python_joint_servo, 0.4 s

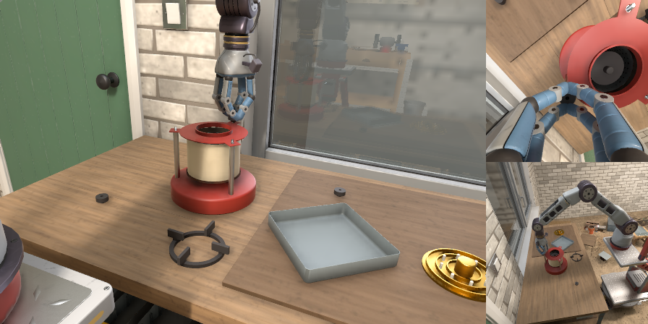R joints 1 45 82 0 53 -149, 871 -10 186, 0 0 -100, -84 54 0, 0, tips 19 -2 145, 18 4 146, -18 4 144, -18 -3 146. Torso joints 522. Camera 119 -330 402, 86 33 -39, 38 -93 4
arm.servo_j([0.017, 0.794, 1.423, 0.006, 0.924, -2.592])
arm.gripper.move(0.000)
arm.move_thumb(0.019, -0.002, 0.145)
arm.move_index(0.018, 0.004, 0.146)
arm.move_middle(-0.018, 0.004, 0.144)
arm.move_ring(-0.018, -0.003, 0.146)
torso.move(0.522)

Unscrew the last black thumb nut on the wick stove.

arm.servo_j([0.016, 0.790, 1.430, 0.002, 0.915, -2.253])
arm.gripper.move(0.021)
arm.move_thumb(0.018, -0.018, 0.146)
arm.move_index(0.018, 0.019, 0.147)
arm.move_middle(-0.018, 0.018, 0.147)
arm.move_ring(-0.018, -0.019, 0.147)
